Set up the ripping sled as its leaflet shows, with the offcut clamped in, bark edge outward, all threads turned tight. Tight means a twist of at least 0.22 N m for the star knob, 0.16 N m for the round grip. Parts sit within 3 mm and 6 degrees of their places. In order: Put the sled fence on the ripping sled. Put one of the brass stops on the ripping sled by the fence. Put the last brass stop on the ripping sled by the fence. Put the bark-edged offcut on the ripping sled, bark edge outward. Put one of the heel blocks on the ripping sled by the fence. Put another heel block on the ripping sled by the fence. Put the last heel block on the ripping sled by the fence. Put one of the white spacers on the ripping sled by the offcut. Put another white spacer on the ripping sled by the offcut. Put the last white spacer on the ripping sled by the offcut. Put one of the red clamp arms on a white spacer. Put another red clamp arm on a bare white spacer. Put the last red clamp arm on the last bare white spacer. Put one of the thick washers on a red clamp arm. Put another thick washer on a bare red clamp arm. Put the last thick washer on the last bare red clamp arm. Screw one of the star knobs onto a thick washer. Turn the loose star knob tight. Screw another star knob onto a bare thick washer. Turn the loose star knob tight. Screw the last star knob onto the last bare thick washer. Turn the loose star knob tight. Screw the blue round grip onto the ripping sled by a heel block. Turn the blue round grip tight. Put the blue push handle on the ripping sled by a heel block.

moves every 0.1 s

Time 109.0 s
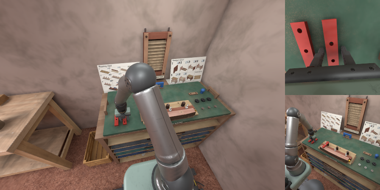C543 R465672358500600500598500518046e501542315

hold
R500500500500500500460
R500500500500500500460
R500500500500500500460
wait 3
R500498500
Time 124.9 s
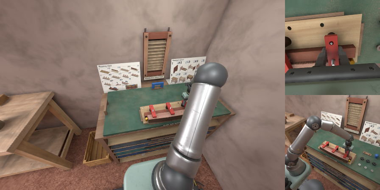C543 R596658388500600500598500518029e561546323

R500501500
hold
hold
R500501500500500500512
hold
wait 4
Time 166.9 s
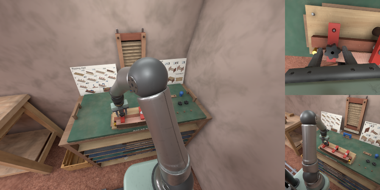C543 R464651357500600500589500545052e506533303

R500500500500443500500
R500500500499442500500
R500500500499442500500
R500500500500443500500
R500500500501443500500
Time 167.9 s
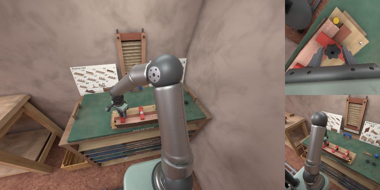C543 R463651357500600500411500546052e519535313

R500500500500443500500
R500500500500443500500e512505510
R500500500500442500500
R500500499499442500500
R500500500499456500500
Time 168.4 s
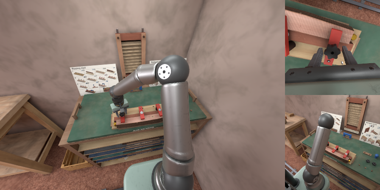C543 R463650356500600500419500441052e526538320

R500500501500479500500
hold
hold
hold
R500500499500500500460
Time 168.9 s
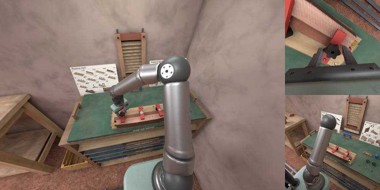C543 R463650357500600500431500427051e528539321

R500500499500500500460
R500500500500500500461
hold
R500500500500514500500
R500500500500537500500
R500500500500552500500
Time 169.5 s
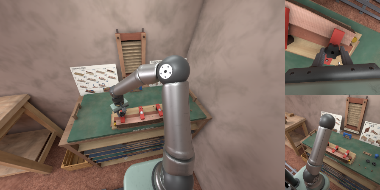C543 R463650357500600500415500448039e526538319

R500500500500557500500
R500500500500558500500
R500500500500558500500
R500500500500557500500
R500500500500557500500
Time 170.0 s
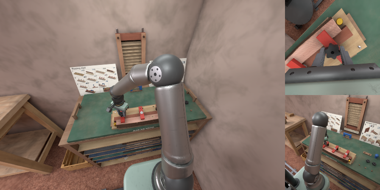C543 R463651357500600500414500552039e518535313

R500500500500557500500
R500500500500558500500
R500500500500558500500
R500500500500557500500
R500500500500557500500
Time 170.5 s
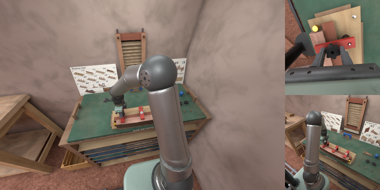C543 R463651357500600500507500600039e512533307

R500500500500558500500
R500500500500558500500
R500500500500557500500
R500500500500557500500
R500500500500558500500
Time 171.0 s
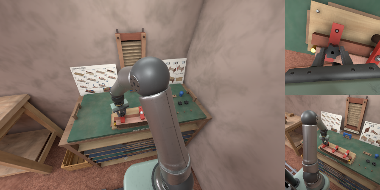C543 R463651357500600500592500539039e506533303

R500500500500558500500
R500500500500557500500
R500500500500557500500
R500500500500558500500
R500500500500558500500
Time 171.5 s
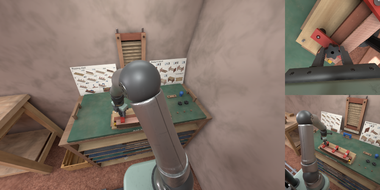C543 R463651357500600500576500435039e500533298

R500500500500558500500e485502490
R500500500500558500500
R500500500500557500500
R500500500500557500500
R500500500500557500500
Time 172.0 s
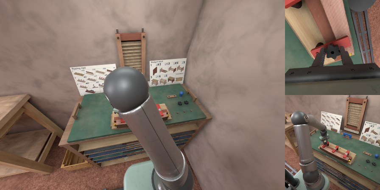C543 R464651357500600500477500403039e492535293

R500500500500558500500
R500500500500558500500
R500500500500544500500e485506490
R500500500500521500500
hold
